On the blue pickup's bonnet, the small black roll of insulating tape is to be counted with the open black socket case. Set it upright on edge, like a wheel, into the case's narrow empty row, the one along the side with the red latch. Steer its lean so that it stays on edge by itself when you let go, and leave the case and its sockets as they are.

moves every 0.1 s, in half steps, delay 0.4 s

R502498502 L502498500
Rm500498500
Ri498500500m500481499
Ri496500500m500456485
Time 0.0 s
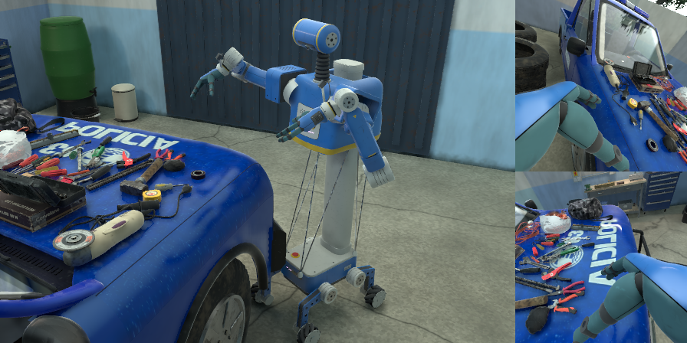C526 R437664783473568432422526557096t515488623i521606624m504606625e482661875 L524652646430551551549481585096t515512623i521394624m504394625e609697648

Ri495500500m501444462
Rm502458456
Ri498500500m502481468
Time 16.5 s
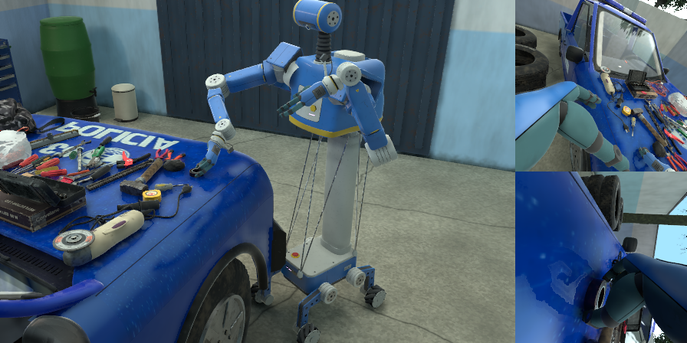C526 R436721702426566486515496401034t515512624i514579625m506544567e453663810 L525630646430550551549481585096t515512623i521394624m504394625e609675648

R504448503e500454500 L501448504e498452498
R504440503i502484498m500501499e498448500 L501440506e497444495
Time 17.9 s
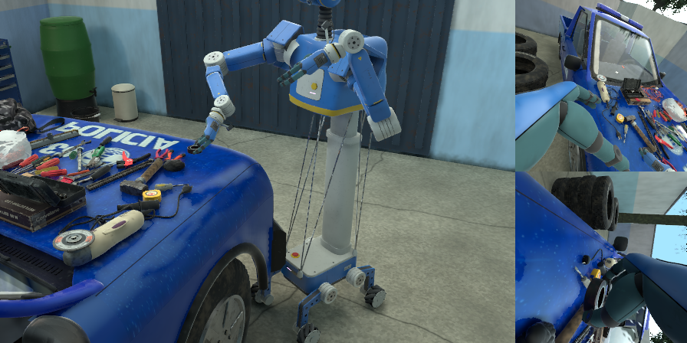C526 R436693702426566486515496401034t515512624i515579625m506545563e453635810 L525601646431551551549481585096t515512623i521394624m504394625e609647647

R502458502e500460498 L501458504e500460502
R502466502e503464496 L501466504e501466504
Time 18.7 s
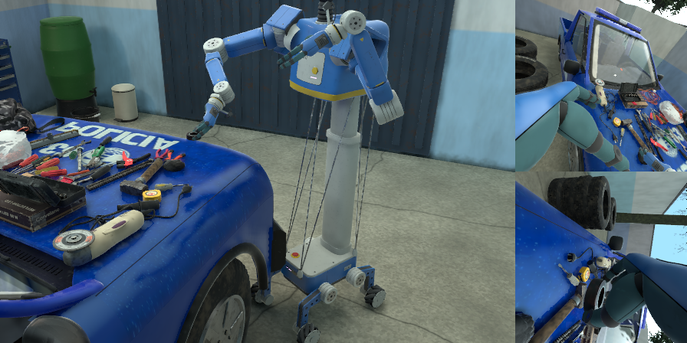C526 R436680702426566486515496401034t515512624i515579625m506545563e453621810 L525589646431551551549481585096t515512623i521394624m504394625e609634648

hold
B497505504
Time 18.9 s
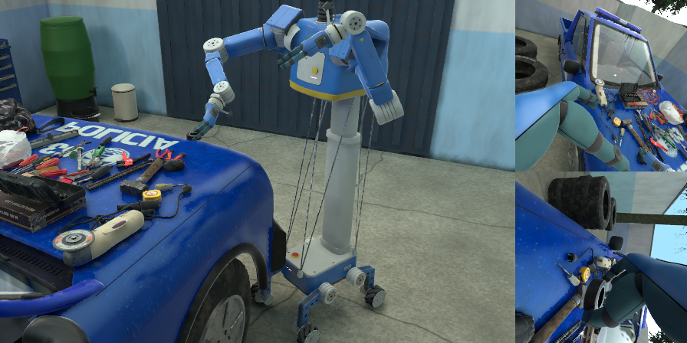C526 R436680702426566486515496401034t515512624i515579625m506545563e453621810 L525589646431551551549481585096t515512623i521394624m504394625e609634648

R502496502 B492514510
B486526518
B481537525
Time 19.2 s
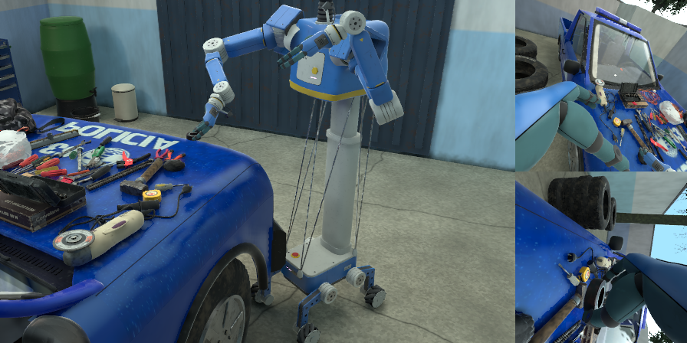C526 R435680702426566486515496401034t515512624i515579625m506545563e453621810 L525589646431551551549481585096t515512623i521394624m504394625e609634648

B475545531
L528500481 B471552536
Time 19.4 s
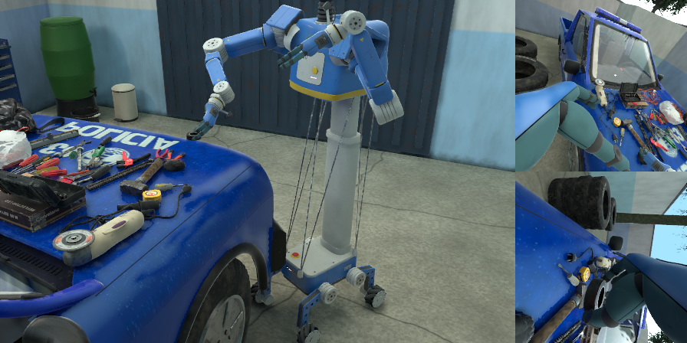C526 R436681701427566485516495401034t515512624i515579625m506545563e455621808 L526589645430551551548481586096t515512623i521394624m504394625e614634647

B468556540
B468557541
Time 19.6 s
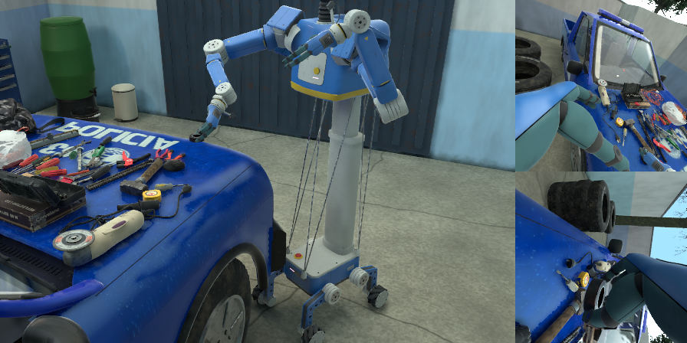C526 R441681697427567483518495402034t515512624i515579625m506545563e458621804 L531588644430552549546481587096t515512623i521394624m504394625e619634646

B467556540
B469554538
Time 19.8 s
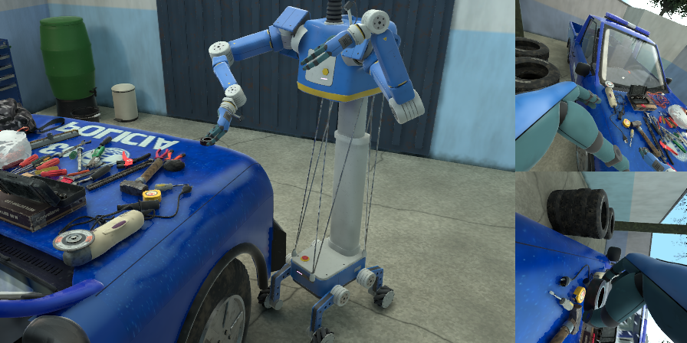C526 R454681686428567480523495403034t515512624i515579625m506545563e466621793 L547588637427551546542481589096t515512623i521394624m504394625e634634643

B472548535
B477540530
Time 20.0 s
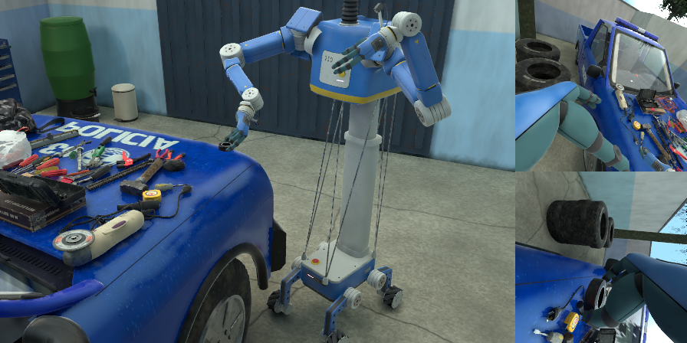C526 R480680667429566475530496405034t515512624i515579625m506545563e484621774 L576589625424550541536481591096t515512623i521394624m504394625e664634640

Rt500517498 B482532524
B488523516
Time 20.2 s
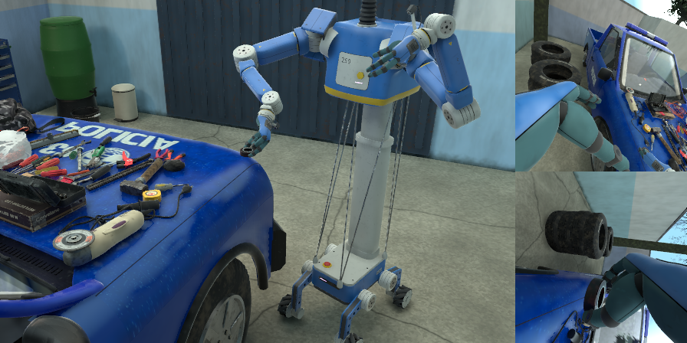C526 R499680655431566471535496406034t515512624i515579625m506545563e496621764 L598589619421550536531481593096t515512623i521394624m504394625e684634639

B494512508
B501503503
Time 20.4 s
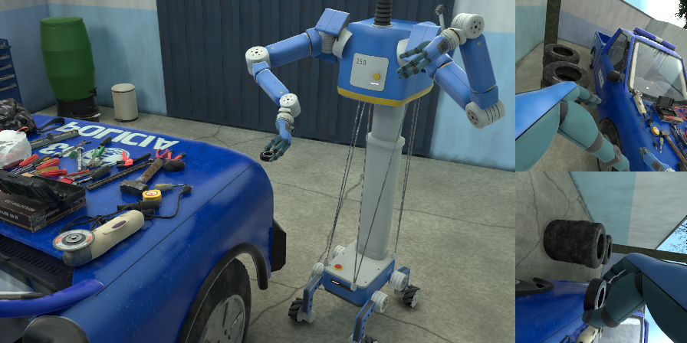C526 R512680649432566469539496408034t515512624i515579625m506545563e502621759 L613589616420550533527481594096t515512623i521394624m504394625e693634639

B508499502
B516498503
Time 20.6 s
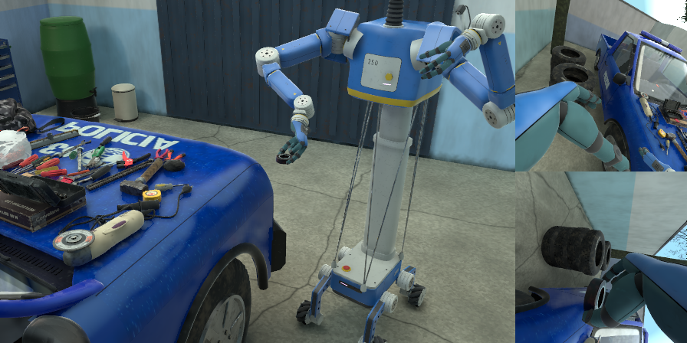C526 R527680642433566465543496410034t515512624i515579625m506545563e512621752 L629589614419550530523481595096t515512623i521394624m504394625e709633639

B523499505
B531499507
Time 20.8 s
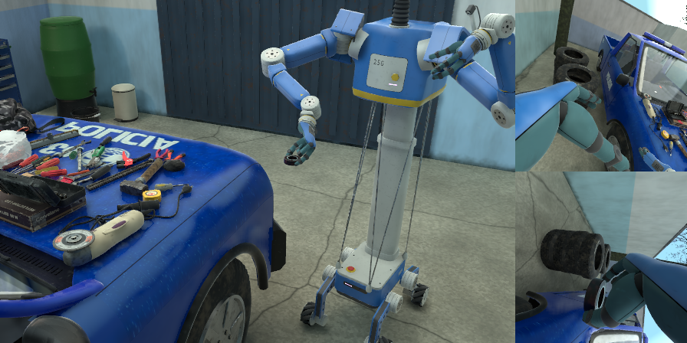C526 R530680641433566465543496410034t514512624i515579625m506545563e513621751 L632589613418550529522481596096t515512623i521394624m504394625e710633639

B537499508
B544499510
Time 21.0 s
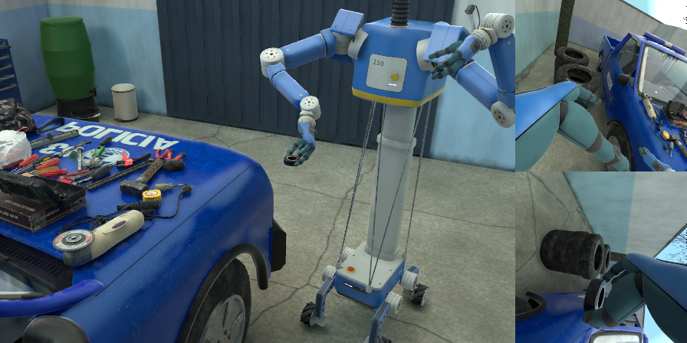C526 R528680640434566465543496410034t514512624i515579625m506545563e512621750 L630588613418550529522481596096t515512623i521394624m504394625e709633639

B549498511
B556497513
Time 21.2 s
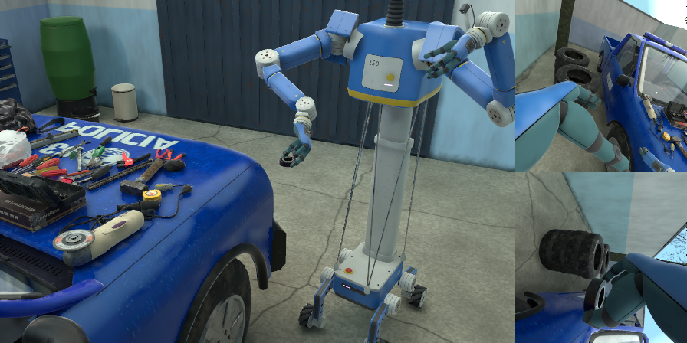C526 R524680636434566464544495411034t514512624i515579625m506545563e507621741 L625588610418551527521481596096t515512623i521394624m504394625e706634634

B560497514
B564497515
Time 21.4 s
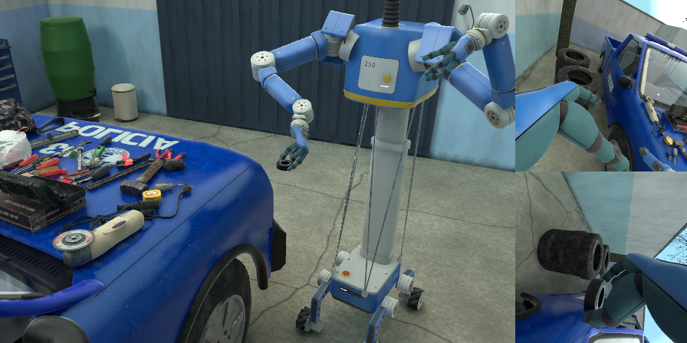C526 R521680627435566463546495411034t514512624i515579625m506545563e502621732 L623588602418550527520481596096t515512623i521394624m504394625e702634628

B568497515
B571497516
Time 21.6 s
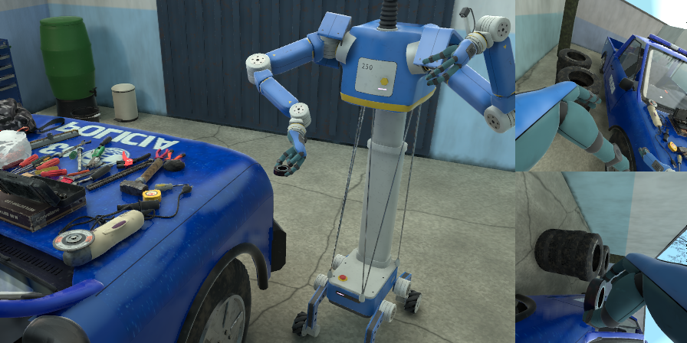C526 R517680616435566462547496412034t514512624i515579625m506545563e495621721 L620589592417550525518481596096t515512623i521394624m504394625e697634620

B573498517
B574498517
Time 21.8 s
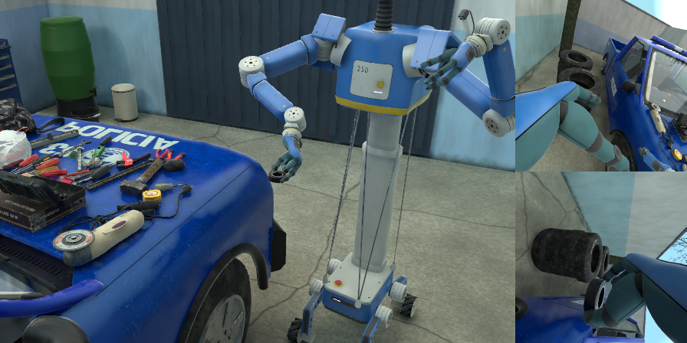C526 R511680603436566461549496413034t514512624i515579625m506545563e487621708 L615589582417550524516481597096t515512623i521394624m504394625e691634611

B575497517
B573497517
